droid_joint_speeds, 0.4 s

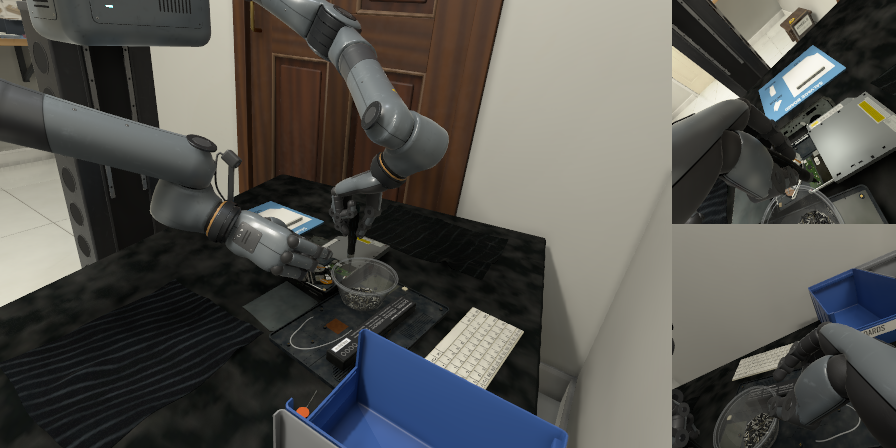R joints 36 48 -73 101 151 32 -17, 545 -19 634, 30 81 -50, 94 -35 1, 8, tips 17 29 123, 25 64 125, 6 44 75, -13 40 67. L joints 59 24 -70 56 95 -100 -137, 523 126 617, -1 -1 -100, 100 4 -1, 8, tips 16 -34 123, 25 -58 124, 6 -59 124, -14 -43 56. Torso joints 527. Base. Camera 883 -468 960, -50 74 -44, 81 59 7

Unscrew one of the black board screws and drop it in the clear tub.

[0.00, 0.00, 0.00, 0.00, 0.00, 0.00, 0.00, 0.91, 0.000, 0.000, 0.000, 0.000, 0.000, 0.000, 0.000, 0.000, 0.000, 0.000, 0.000, 0.000, -0.30, 0.42, 0.33, 0.43, 0.26, 0.56, 1.11, 1.00, 0.000, 0.000, 0.000, 0.000, 0.000, 0.000, 0.000, 0.000, 0.000, 0.000, 0.000, 0.000, 0.001, 0.000, 0.000, 0.000]
